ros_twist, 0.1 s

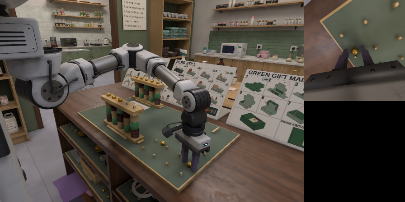R 550 -305 31, 0 0 -100, 25 97 0, 36. Base. Camera 137 -560 431, 64 68 -36, 73 -69 1

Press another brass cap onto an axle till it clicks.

twist: {linear: {x: -0.008, y: 0.005, z: -0.002}, angular: {x: 0.00, y: 0.00, z: 0.00}}
gripper: {position: 0.008}
cmd_vel: {linear: {x: 0.000, y: 0.000}, angular: {z: 0.00}}
